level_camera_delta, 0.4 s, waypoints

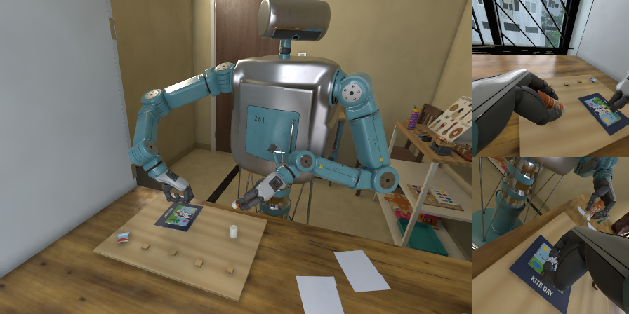R -185 499 732, -1 100 4, 98 1 -18, 5, tips 18 33 107, 18 62 109, 6 43 74. L 35 422 645, -70 67 23, 31 0 95, 16, tips 15 -30 124, 24 -61 125, 6 -61 125. Base. Camera 1299, 1 39 92, 100 -3 0

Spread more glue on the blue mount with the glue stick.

R500496500500500500499t500499500i500499500m500501500 L499500500500501500485t503477492i498512496m500510496 B500500500
